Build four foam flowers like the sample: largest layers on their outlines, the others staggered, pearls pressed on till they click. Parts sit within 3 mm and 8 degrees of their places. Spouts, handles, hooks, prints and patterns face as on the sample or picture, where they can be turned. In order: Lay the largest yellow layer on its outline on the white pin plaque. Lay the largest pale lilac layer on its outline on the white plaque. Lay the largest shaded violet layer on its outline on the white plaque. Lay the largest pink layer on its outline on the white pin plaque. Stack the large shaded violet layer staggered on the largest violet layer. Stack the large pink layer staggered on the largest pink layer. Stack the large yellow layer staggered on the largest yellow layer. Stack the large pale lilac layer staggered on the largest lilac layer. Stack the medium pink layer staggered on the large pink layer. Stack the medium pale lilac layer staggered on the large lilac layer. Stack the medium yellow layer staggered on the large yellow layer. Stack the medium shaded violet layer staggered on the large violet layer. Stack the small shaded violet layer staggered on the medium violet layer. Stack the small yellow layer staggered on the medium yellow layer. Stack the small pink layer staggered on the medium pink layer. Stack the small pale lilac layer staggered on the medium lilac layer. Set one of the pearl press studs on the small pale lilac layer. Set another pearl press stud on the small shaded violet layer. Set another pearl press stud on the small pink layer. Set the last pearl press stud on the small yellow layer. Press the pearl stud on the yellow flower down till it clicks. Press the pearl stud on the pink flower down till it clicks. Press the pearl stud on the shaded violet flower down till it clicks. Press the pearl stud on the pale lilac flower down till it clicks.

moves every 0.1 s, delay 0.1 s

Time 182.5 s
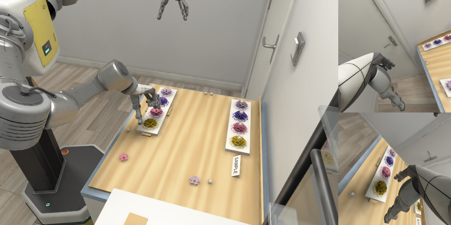C540 R478652426523595477551508586104t509490633i525612635m507612635r489543571e423577336 L502594537500600500400500491104t509510633i525388635m506387635r489387631e428568606

R485510461496493513500e480483489
R481508461498493514500e478484489
R479504463501492513500e477480490
R478500466504492511500e475480491
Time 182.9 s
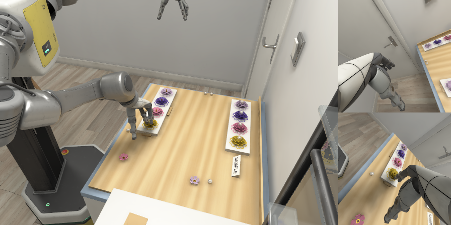C540 R470657408506596474538522590104t509490633i525612635m507612635r489543571e411569330 L502594537500600500400500491104t509510633i525388635m506387635r489387631e428568606

R479495470507493509500e476480493
R480492475509495507500e476481494
R483489480509496504500
R486488485509497502500
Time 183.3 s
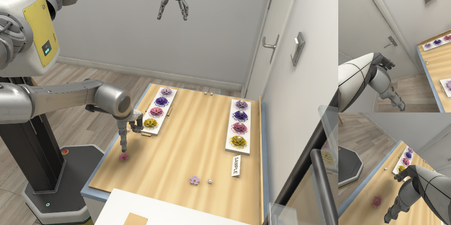C540 R462655396497599485527515595104t509490633i525612635m507612635r489543571e400560327 L502594536500600500400500491104t509510633i525388635m506387635r489387631e428569606

R490485489509498500500
R492486492508499499500
R494489494507499498500
R496491497505500498500
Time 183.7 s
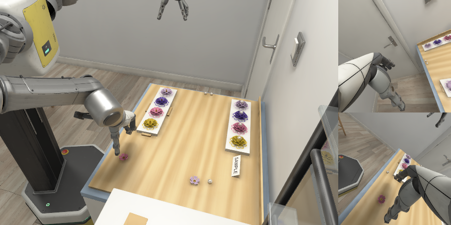C540 R458650392499600497525504597104t509490633i525612635m507612635r489543571e393553327 L502594536500600500400500491104t509510633i525388635m506387635r489387631e428569606

R498494498
hold
hold
hold
